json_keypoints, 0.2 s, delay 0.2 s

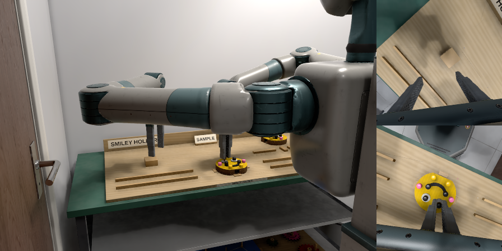R 514 119 888, 0 0 -100, -18 98 0, 14. L 602 373 918, 0 0 -100, 82 -57 0, 90. Base. Camera -504 631 1334, 91 -32 -28, -34 -94 -1
{"right": {"points": [513.7, 119.2, 1008.2, 517.0, 102.7, 888.2, 510.9, 135.7, 888.2]}, "left": {"points": [601.9, 372.6, 1038.3, 647.2, 341.9, 918.3, 556.8, 404.2, 918.4]}, "base": [0.0, 0.0, 0.000]}

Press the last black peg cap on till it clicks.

{"right": {"points": [513.1, 118.8, 999.7, 515.2, 109.0, 879.7, 511.5, 128.7, 879.7]}, "left": {"points": [602.0, 372.5, 1038.3, 647.3, 341.9, 918.2, 556.9, 404.1, 918.4]}, "base": [0.0, -0.1, 0.000]}
